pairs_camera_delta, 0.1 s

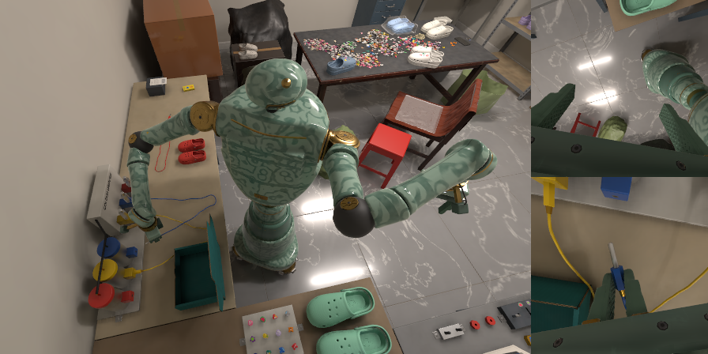R -474 261 1059, -12 61 78, -57 -69 45, 13. L 458 78 725, -1 56 83, -95 -27 17, 110. Base. Camera 1943, 1 -57 -82

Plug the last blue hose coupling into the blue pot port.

R: position x=-17 y=+30 z=-3 rotation rx=-0.4 ry=+7.5 rz=+12.1 grip=-13 | L: position x=+0 y=+0 z=+0 | base forward=+0 left=+0 turn_left=+0.0
